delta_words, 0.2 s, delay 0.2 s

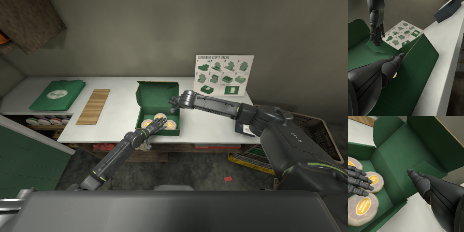R 17 551 434, 0 100 1, -38 -1 92, 25, tips 47 87 62, 22 120 82, 4 130 84, -15 121 82, -33 103 72. L -96 666 346, 23 93 27, -56 36 -75, 24, tips 46 -87 63, 22 -120 81, 3 -129 86, -15 -121 82, -33 -103 71. Base. Head 0 55. Camera 1521, 0 82 57, 100 0 0

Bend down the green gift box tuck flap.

R right 50 up 1 near 54 ccw 4 open 1t500500500i500501500m498501498r500500500 L left 2 down 11 tipleft 1 open 4t503504505i500500501m500500500 B500500500
